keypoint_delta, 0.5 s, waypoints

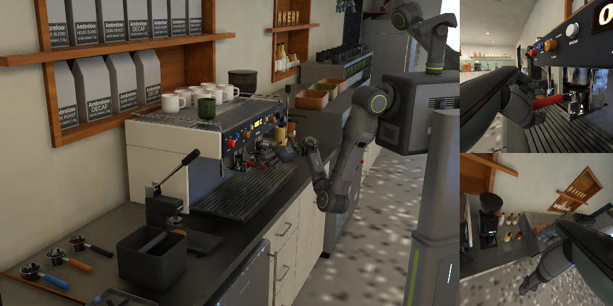R 583 10 2366, 0 100 0, -32 0 95, 114, tips 18 -13 147, 25 124 148, 5 125 149, -15 125 145, -33 123 122. L 144 676 1899, -77 64 -1, 42 53 74, 40, tips 18 -27 148, 28 -85 149, 8 -84 149, -12 -49 76, -25 -46 70. Camera 892, 0 31 95, 100 0 0

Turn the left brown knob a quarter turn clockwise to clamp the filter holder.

R500500500t500500500 L508449445477414595470433574t500503500i500497500m500497500r500501503l500500501
